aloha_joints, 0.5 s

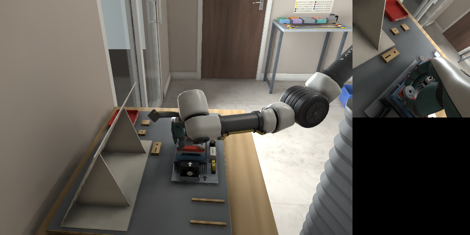R joints 42 -7 52 -42 -95 90, 575 -272 953, 0 0 -100, 2 -100 0, 19, tips 15 29 124, 24 63 125, 6 63 125, -10 40 66, -22 39 59. Torso joints 454. Base. Camera 703 396 1466, -15 -84 -52, -98 19 -2
[0.732, -0.119, 0.904, -0.735, -1.657, 1.572, 0.20, 0.015, 0.029, 0.124, 0.024, 0.063, 0.125, 0.006, 0.063, 0.125, -0.010, 0.040, 0.066, -0.022, 0.039, 0.059, 0.454, 0.000, 0.000, 0.000]

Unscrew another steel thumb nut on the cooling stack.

[0.543, -0.089, 1.259, -0.608, -1.437, 0.960, 0.01, 0.016, 0.044, 0.120, 0.023, 0.058, 0.123, 0.006, 0.058, 0.123, -0.010, 0.040, 0.063, -0.021, 0.039, 0.058, 0.454, 0.000, 0.000, 0.000]
